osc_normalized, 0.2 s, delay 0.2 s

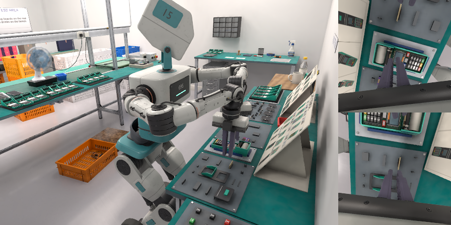R 443 -159 830, 0 0 -100, 100 -1 0, 13. L 432 -8 827, 7 2 -100, -92 -39 -7, 9. Base. Camera 659 -983 1361, -47 79 -39, 87 50 -3

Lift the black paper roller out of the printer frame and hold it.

[0.000, 0.000, 0.000, 0.000, 0.000, 0.000, 0.80, 0.045, 0.001, -0.001, 0.000, -0.018, -0.219, 0.85, 0.000, 0.000, 0.000]
